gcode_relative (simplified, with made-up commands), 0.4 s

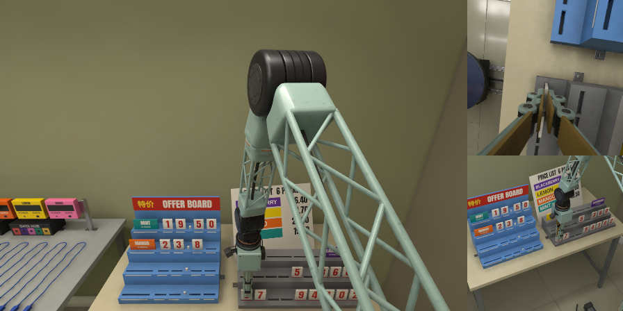R 680 157 70, 0 0 -100, 100 0 0, 4. Base. Camera 74 210 857, 94 0 -34, 0 -100 0

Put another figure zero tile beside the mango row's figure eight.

G91 G1 X14.2 Y16.1 Z59.4 A0.0 B0.0 C0.0 S0.0
